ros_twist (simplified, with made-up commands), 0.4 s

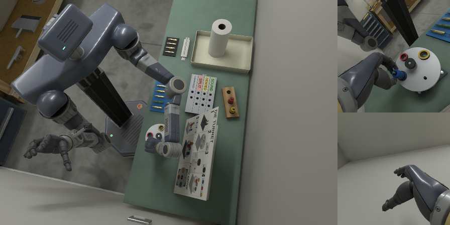R 350 -306 616, 82 -26 50, -52 -1 85, 96, tips 15 -12 123, 21 106 124, 4 106 125, -13 107 122, -28 104 102. L 444 -40 111, 0 0 -100, 96 29 0, 13, tips 7 -32 123, 24 -63 125, 6 -58 124, -10 -42 56, -22 -42 51. Base. Camera 700 -117 1271, -26 21 -94, 75 66 -6

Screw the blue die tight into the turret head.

right_twist: {linear: {x: 0.000, y: 0.000, z: 0.000}, angular: {x: 0.00, y: 0.00, z: 0.00}}
right_gripper: {position: 0.096}
right_thumb: {thumb_x: 0.000, thumb_y: 0.000, thumb_z: 0.000}
right_index: {index_x: 0.000, index_y: 0.000, index_z: 0.000}
right_middle: {middle_x: 0.000, middle_y: 0.000, middle_z: 0.000}
right_ring: {ring_x: 0.000, ring_y: 0.000, ring_z: 0.000}
right_little: {little_x: 0.000, little_y: 0.000, little_z: 0.000}
left_twist: {linear: {x: -0.001, y: 0.000, z: 0.000}, angular: {x: -0.01, y: 0.00, z: 0.69}}
left_gripper: {position: 0.023}
left_thumb: {thumb_x: -0.005, thumb_y: 0.029, thumb_z: 0.004}
left_index: {index_x: 0.002, index_y: -0.026, index_z: 0.003}
left_middle: {middle_x: -0.001, middle_y: -0.021, middle_z: 0.004}
left_ring: {ring_x: 0.000, ring_y: 0.003, ring_z: 0.003}
left_little: {little_x: 0.000, little_y: 0.000, little_z: 0.000}
cmd_vel: {linear: {x: 0.000, y: 0.000}, angular: {z: 0.000}}
